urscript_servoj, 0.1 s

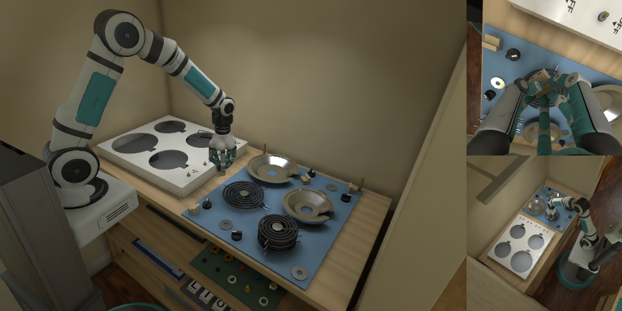R joints 21 25 110 -1 45 18, 529 -179 153, 0 -1 -100, 78 -62 0, 8, tips 0 -14 147, 24 -7 146, 7 9 146, -6 10 146, -23 -7 146. Torso joints 773. Base. Camera -262 -688 761, 74 43 -51, 51 -86 2
servoj([0.3604, 0.4397, 1.9112, -0.0132, 0.7890, 0.3227])
rq_move(241)
set_thumb([0.000, -0.014, 0.147])
set_index([0.024, -0.007, 0.146])
set_middle([0.007, 0.009, 0.146])
set_ring([-0.006, 0.010, 0.146])
set_little([-0.023, -0.007, 0.146])
set_torso([0.773])
set_base([0.000, 0.000, 0.0000])

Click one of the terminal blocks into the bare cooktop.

servoj([0.2458, 0.4157, 1.9521, -0.0034, 0.7708, 0.5613])
rq_move(255)
set_thumb([0.000, 0.002, 0.137])
set_index([0.004, -0.003, 0.135])
set_middle([-0.002, -0.007, 0.135])
set_ring([0.003, -0.007, 0.134])
set_little([-0.002, -0.002, 0.135])
set_base([0.000, 0.000, 0.0001])
